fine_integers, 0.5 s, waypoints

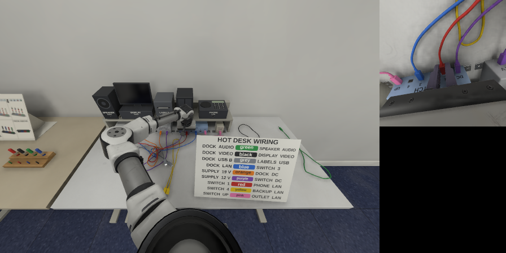R 852 20 30, 24 0 -97, 0 100 0, 13. Base. Head 0 43. Camera 252 0 650, 73 0 -68, 0 -100 0
85194,1971,3029,-32,29040,43,1300,0,0,0,-13,7506

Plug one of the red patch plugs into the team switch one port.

86666,1962,3044,-32,28988,38,5,2,-1,0,-22,7506
